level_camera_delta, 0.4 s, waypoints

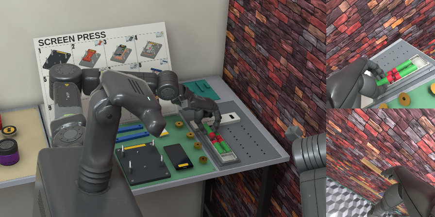R 378 775 792, 0 100 0, 94 0 34, 96, tips 15 -12 123, 21 106 124, 4 106 125, -13 107 122, -28 104 102. L 165 977 1376, 20 98 -3, -93 17 -33, 14, tips 15 -31 124, 23 -59 126, 6 -59 125, -10 -42 56, -22 -42 51. Base. Camera 1017, 1 55 84, 100 -1 0

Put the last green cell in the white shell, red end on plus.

R500500500 L502503499500500500486t501486496i499507498m500506497r499501501l501501501 B500500500
